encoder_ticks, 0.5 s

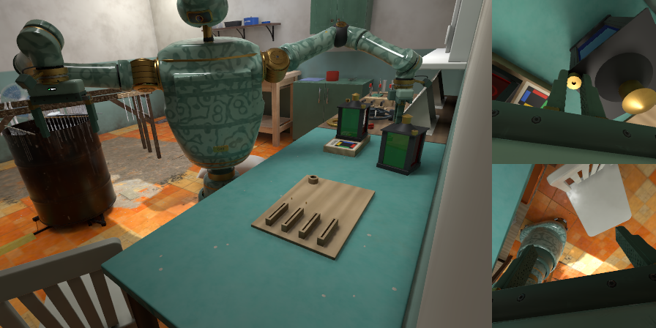R joints 119 77 -91 112 152 -134 87, 403 -395 293, 0 0 -100, 0 -100 0, 110. L joints 48 116 -68 89 134 -79 62, 237 682 166, 0 0 -100, 92 -40 0, 19. Torso joints 305. Base. Camera 1161 -58 477, -90 14 -41, 17 98 -6
3406,2923,1009,3327,3772,525,3035,110,2593,3369,1280,3061,3575,1151,2749,19,305,0,0,2048

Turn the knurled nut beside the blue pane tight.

3407,2923,1009,3327,3774,523,3036,110,2742,3348,1220,3061,3535,1064,2132,0,304,0,0,2048
